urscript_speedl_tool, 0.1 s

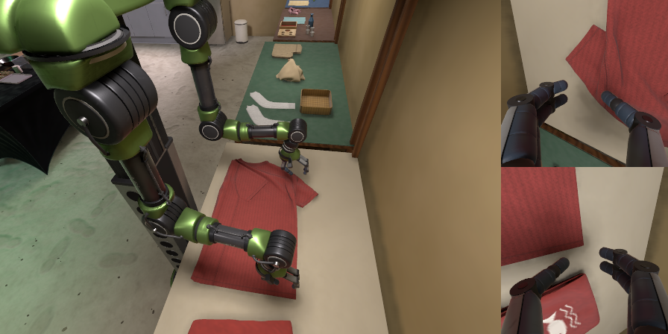R 75 830 271, 39 92 -7, 90 -40 -16, 44, tips 0 -31 146, 12 30 146, -12 30 147. L 181 822 750, 39 92 -7, -91 39 16, 49, tips 0 34 146, 12 -33 147, -12 -33 147. Base. Camera 1748, -3 72 69, 100 5 0

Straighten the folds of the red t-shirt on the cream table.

speedl(in_tool([0.020, -0.002, 0.081, 0.20, 0.05, -0.01]), a=5) # right
rq_move(166) # right
set_thumb([0.000, 0.000, 0.000]) # right
set_index([0.000, 0.000, 0.000]) # right
set_middle([0.000, 0.000, 0.000]) # right
speedl(in_tool([0.040, -0.036, 0.094, -0.23, 0.00, 0.00]), a=5) # left
rq_move(155) # left
set_thumb([0.000, 0.000, 0.000]) # left
set_index([0.000, 0.000, 0.000]) # left
set_middle([0.000, 0.000, 0.000]) # left
set_base([0.000, 0.000, 0.00])
